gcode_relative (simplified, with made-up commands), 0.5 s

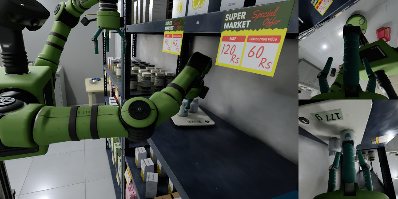R 637 -38 79, 19 56 -81, -95 -11 -30, 59. L 344 67 269, 0 0 -100, 0 -100 0, 102. Camera 249 -666 341, 32 89 -33, 94 -33 5

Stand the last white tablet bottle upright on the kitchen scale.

T1 G91 G1 X-40.8 Y-35.5 Z19.7 A12.1 B-4.1 C-0.6 S59.4
